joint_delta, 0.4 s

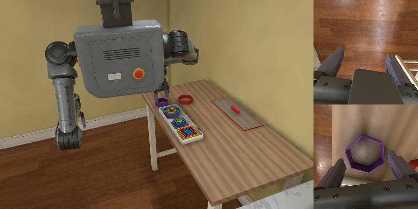R joints 59 31 -80 61 -70 -20 -97, 537 -259 914, 0 0 -100, 52 -85 0, 94. L joints -33 2 6 132 27 -101 -30, 231 316 971, 0 0 -100, 0 -100 0, 94. Torso joints 608. Base. Camera -957 14 1753, 85 -13 -51, -18 -98 -5

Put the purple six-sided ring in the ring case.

R485480488455535507472500 B500500500
